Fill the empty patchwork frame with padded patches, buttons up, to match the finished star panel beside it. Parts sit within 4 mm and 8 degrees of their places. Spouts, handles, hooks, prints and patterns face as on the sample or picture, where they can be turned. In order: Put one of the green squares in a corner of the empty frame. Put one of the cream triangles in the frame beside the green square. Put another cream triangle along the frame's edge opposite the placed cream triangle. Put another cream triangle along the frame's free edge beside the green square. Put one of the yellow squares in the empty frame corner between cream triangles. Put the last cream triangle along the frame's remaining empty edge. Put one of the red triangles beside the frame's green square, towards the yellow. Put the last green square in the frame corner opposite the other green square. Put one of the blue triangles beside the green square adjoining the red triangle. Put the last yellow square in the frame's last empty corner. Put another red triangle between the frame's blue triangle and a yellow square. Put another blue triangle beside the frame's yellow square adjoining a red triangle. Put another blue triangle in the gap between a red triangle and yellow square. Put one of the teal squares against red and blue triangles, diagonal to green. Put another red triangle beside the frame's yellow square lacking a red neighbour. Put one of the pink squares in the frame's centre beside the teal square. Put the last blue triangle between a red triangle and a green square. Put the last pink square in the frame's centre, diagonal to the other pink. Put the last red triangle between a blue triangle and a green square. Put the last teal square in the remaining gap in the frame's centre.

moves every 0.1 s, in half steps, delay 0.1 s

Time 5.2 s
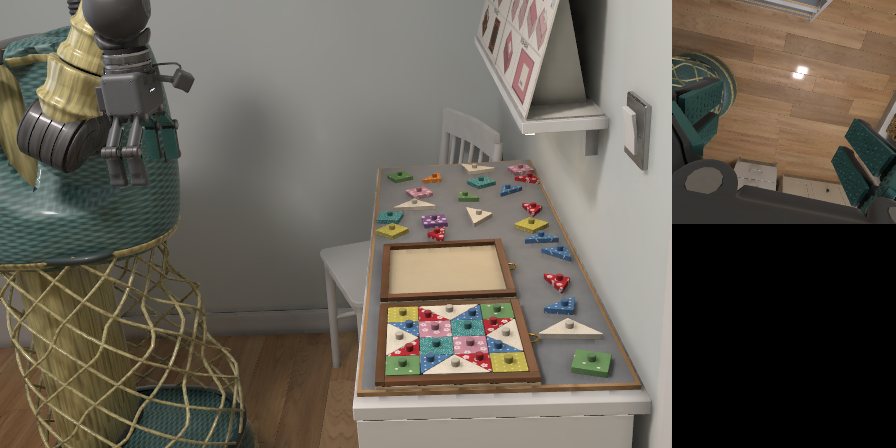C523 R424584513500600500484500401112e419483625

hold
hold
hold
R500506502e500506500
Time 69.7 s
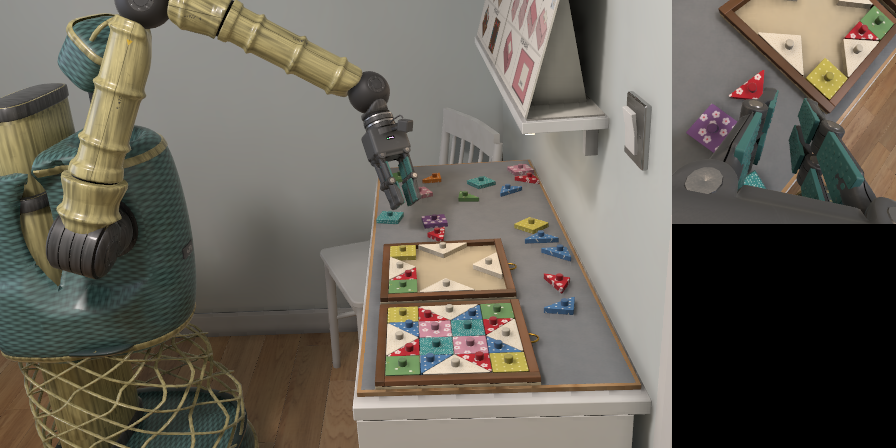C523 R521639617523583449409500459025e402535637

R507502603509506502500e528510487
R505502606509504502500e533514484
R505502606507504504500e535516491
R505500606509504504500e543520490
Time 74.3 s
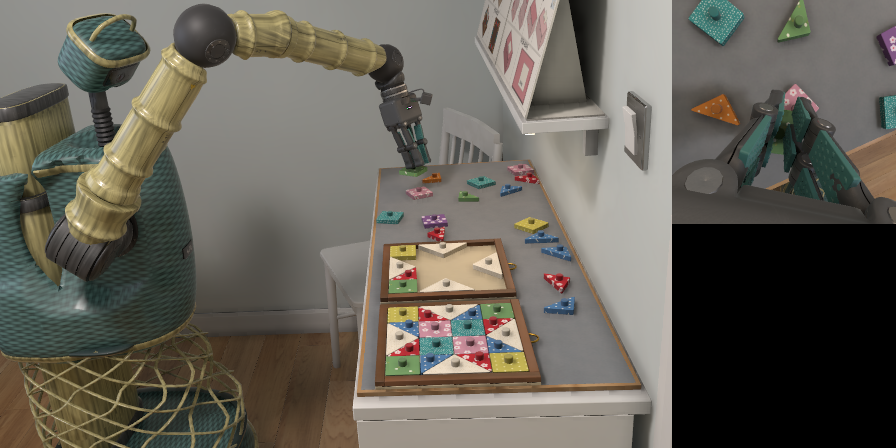C523 R533641677526594478435500424012e432552614

R519500442500462500500e499512418
R518500440500462500500e499516418
R518498440500462500500e498520416
R518500440500462498500e498524416
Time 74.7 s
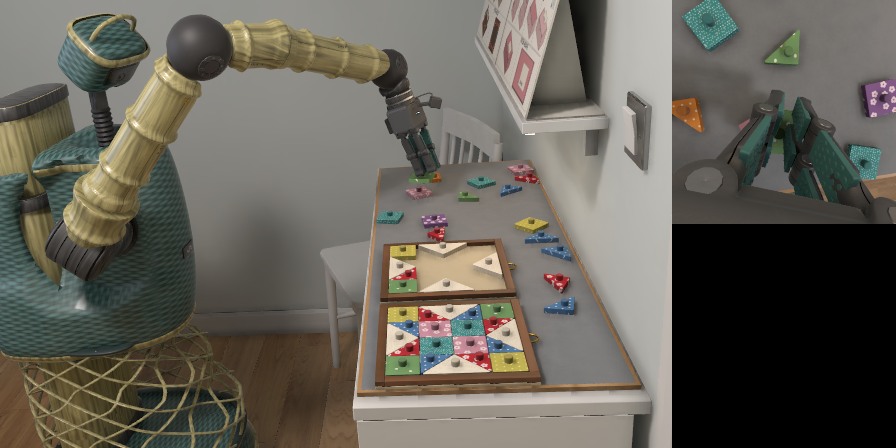C523 R537641664531594486460500408012e433555596

R519500442500462498500
R515498443500462500500
R517498442500460500500
R516500440500462500500e499542422
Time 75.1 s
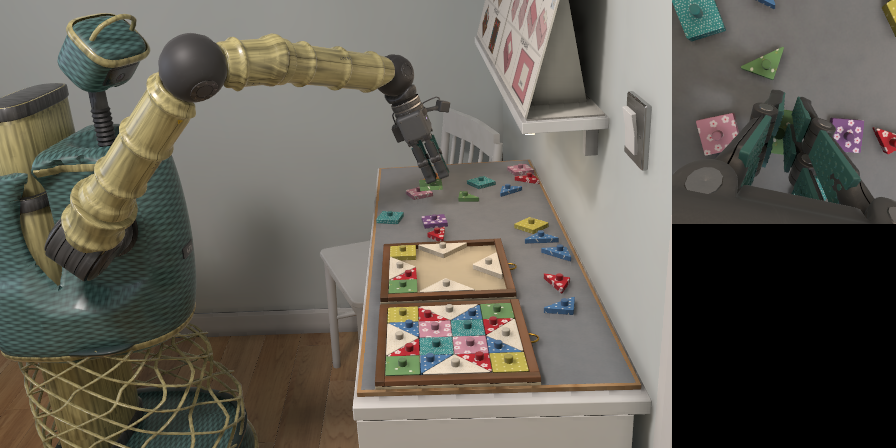C523 R541641651534594496489500401012e432561578

R516500440500462500500
R516500440500462500500
R515498443500462500500
R513500443500462500500
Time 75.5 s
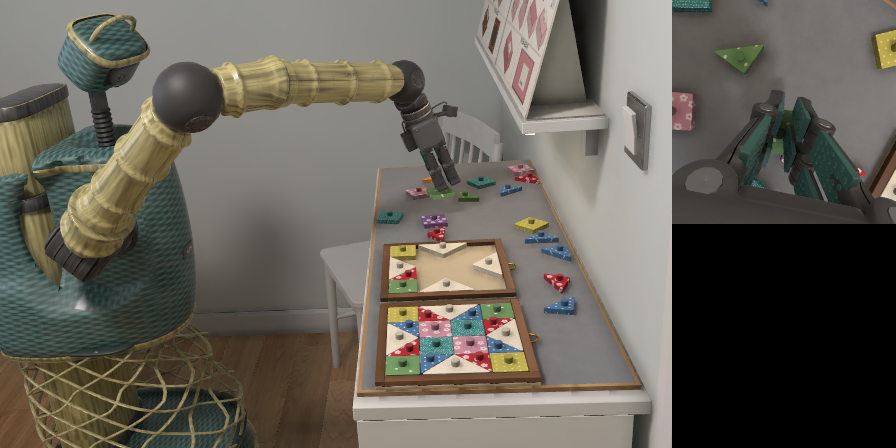C523 R545641638534594506518500402012e432570562

R514500441500462500500e499550438
R514498441500462498500e500552442
R514500441500460498500
R513500443500460500500
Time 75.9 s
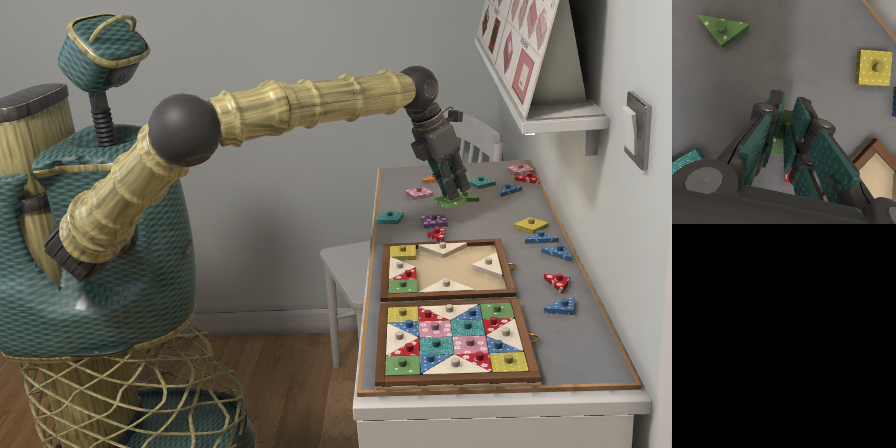C523 R548641625531594515546500411012e431580549

R513500443500462500500
R512500439500462500500
R512498439500462500500e505544468
R512500439498462500500e508542475
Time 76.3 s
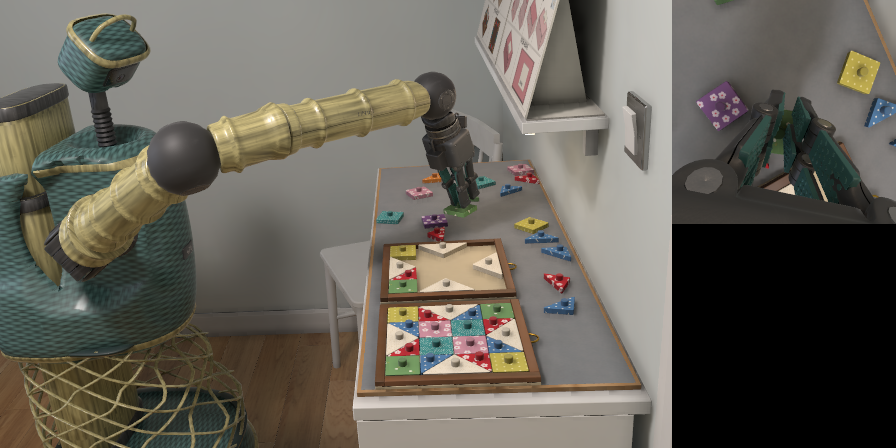C523 R551641612525594524570500428012e431589540

R512502441498460499500e507538480
R511500442500460498500
R510500440500462500500
R511502442500462500500
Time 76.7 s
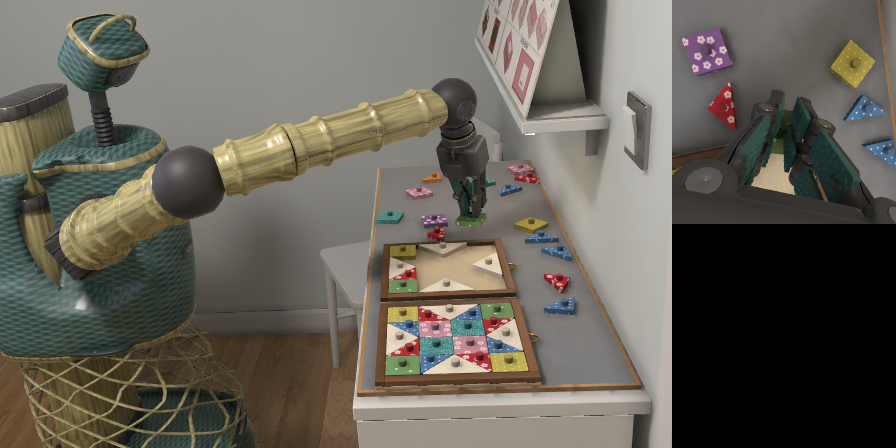C523 R553641599517594530588500452012e433598535

R510506448498462500500
R507512459498466500500
R504520472500474498500
R501518485500484498500e507520494
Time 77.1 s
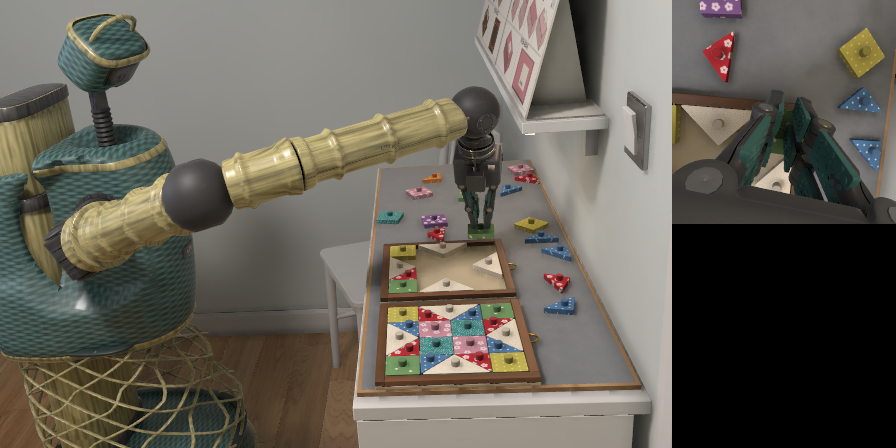C523 R555643588508594533597500477012e436603535

R501508494
R500502500498498500500
R499498502
hold
